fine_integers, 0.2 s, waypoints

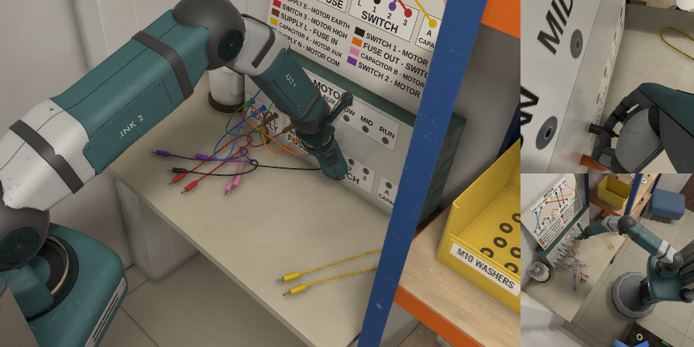R 675 -296 874, 75 21 -62, -42 -58 -70, 1, tips 18 36 106, 18 59 109, 6 45 62. Base. Camera -258 -393 1717, 69 19 -70, 27 -96 1
67499,-29607,87446,-22093,9923,-8977,53,1790,3632,10628,1816,5894,10856,649,4476,6230,0,0,0

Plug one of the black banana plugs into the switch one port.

67513,-29586,87409,-22085,9897,-9017,798,1793,3128,10673,1723,6294,10851,648,4403,6494,9,0,0
